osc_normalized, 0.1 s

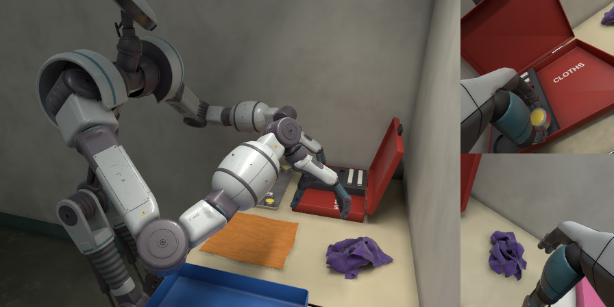R 695 -16 212, 0 0 -100, 100 0 0, 119, tips 21 -14 152, 30 130 154, 6 130 155. L 595 522 83, 3 -1 -100, -100 -1 -3, 33, tips 21 -30 153, 30 -85 155, 6 -82 154. Base. Camera 785 -1063 802, -30 87 -38, 94 33 0

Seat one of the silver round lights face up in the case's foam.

[0.000, 0.000, 0.000, 0.000, 0.000, 0.000, -1.00, 0.000, 0.000, 0.000, 0.000, 0.000, 0.000, 0.000, 0.000, 0.000, 0.018, 0.018, -0.024, 0.000, 0.000, 0.000, 0.69, 0.000, 0.000, 0.000, 0.000, 0.000, 0.000, 0.000, 0.000, 0.000, 0.000, 0.000, 0.000]
